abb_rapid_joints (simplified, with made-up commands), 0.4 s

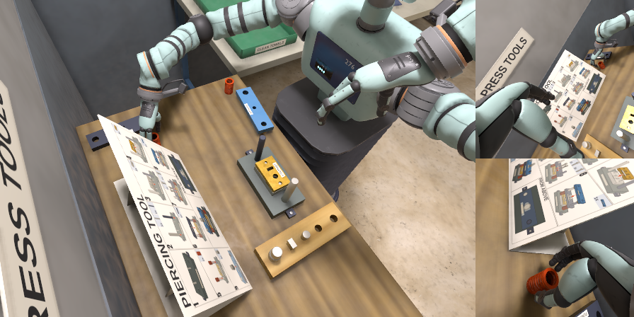R joints 58 48 -33 90 89 -82 23, 600 -176 49, 0 0 -100, 77 64 0, 44, tips 13 11 105, 20 67 105, 5 67 105. L joints 113 85 -45 109 149 -117 73, 399 212 421, 0 0 -100, -89 46 0, 81, tips 13 10 103, 18 -89 104, 3 -90 105. Torso joints 214. Base. Camera 732 335 741, -36 -39 -85, -82 57 9
T_ROB_R: MoveAbsJ [57.8,47.5,-33.2,89.7,88.8,-82.1,23.4], v10, fine, tool0;
T_ROB_R: g_MoveTo 43.6;
T_ROB_R: Set_thumb [12.6,11.0,104.6];
T_ROB_R: Set_index [19.8,67.2,105.5];
T_ROB_R: Set_middle [5.1,67.2,105.4];
T_ROB_L: MoveAbsJ [113.5,84.5,-45.0,108.6,149.4,-117.3,73.3], v10, fine, tool0;
T_ROB_L: g_MoveTo 80.6;
T_ROB_L: Set_thumb [12.7,10.3,103.3];
T_ROB_L: Set_index [17.8,-89.0,104.3];
T_ROB_L: Set_middle [3.4,-89.5,105.2];
Set_torso [213.9];
Set_base [0.0,0.0,0.0];

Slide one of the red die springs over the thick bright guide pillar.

T_ROB_R: g_MoveTo 29.0;
T_ROB_R: Set_thumb [12.7,18.1,104.6];
T_ROB_R: Set_index [19.8,58.9,105.5];
T_ROB_R: Set_middle [5.0,58.8,105.4];
